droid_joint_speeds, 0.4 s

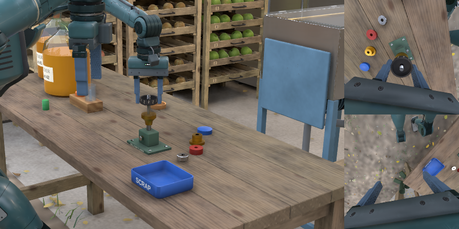R joints 114 51 -85 119 -65 102 -108, 353 -184 328, 1 0 -100, 0 100 0, 110. L joints 112 65 -120 114 94 -76 140, 407 304 145, 1 0 -100, -100 -7 -1, 51. Torso joints 322. Base. Camera 606 -1254 622, -8 95 -32, 100 9 1

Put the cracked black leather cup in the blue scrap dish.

[0.01, 0.00, 0.00, -0.01, 0.01, 0.01, 0.00, 0.00, 0.21, -0.11, 0.12, 0.00, 0.23, -0.21, 0.01, 0.58, -0.005, 0.000, 0.000, 0.000]
